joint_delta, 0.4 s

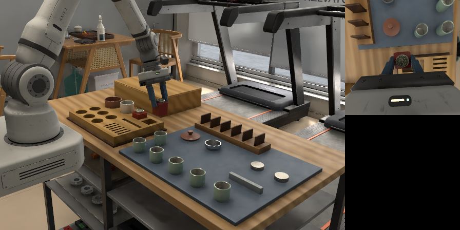R joints -5 28 117 -31 42 121, 520 -33 121, 0 -34 -94, -100 3 -1, 43. Torso joints 504. Base. Camera -321 -987 554, 64 68 -35, 73 -68 2

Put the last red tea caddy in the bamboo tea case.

R442529514495478573494
